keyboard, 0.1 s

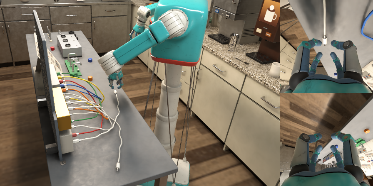R 14 637 1752, -19 97 14, -97 -17 -15, 38, tips 0 -25 123, 26 0 123, 0 26 123, -26 0 123. L -103 809 1394, -5 97 22, -51 16 -84, 37, tips 0 25 123, 25 0 123, 0 -25 123, -25 0 123. Base. Camera 881, 3 52 85, 100 -6 0

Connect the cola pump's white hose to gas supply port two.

R> x1 L> d1 f6 w1
